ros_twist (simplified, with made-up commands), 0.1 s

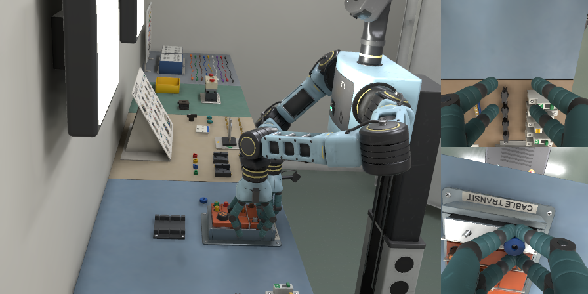R 299 30 955, 0 0 -100, -19 98 0, 0, tips 19 -4 131, 19 7 131, -19 5 131, -19 -3 130. L 383 295 1052, 0 0 -100, -100 1 0, 37, tips 19 27 131, 19 -26 131, -19 -27 131, -19 26 131. Base. Camera 567 1490 1722, -8 -93 -36, -100 6 6

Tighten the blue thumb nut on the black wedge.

right_twist: {linear: {x: -0.003, y: 0.000, z: -0.001}, angular: {x: 0.00, y: 0.01, z: 1.33}}
right_gripper: {position: 0.000}
right_thumb: {thumb_x: 0.000, thumb_y: -0.060, thumb_z: 0.015}
right_index: {index_x: 0.000, index_y: 0.071, index_z: 0.025}
right_middle: {middle_x: 0.000, middle_y: 0.071, middle_z: 0.023}
right_ring: {ring_x: 0.000, ring_y: -0.071, ring_z: 0.020}
left_twist: {linear: {x: 0.000, y: 0.000, z: 0.000}, angular: {x: 0.00, y: 0.00, z: 0.00}}
left_gripper: {position: 0.037}
left_thumb: {thumb_x: 0.000, thumb_y: 0.000, thumb_z: 0.000}
left_index: {index_x: 0.000, index_y: 0.000, index_z: 0.000}
left_middle: {middle_x: 0.000, middle_y: 0.000, middle_z: 0.000}
left_ring: {ring_x: 0.000, ring_y: 0.000, ring_z: 0.000}
cmd_vel: {linear: {x: 0.000, y: 0.000}, angular: {z: 0.00}}
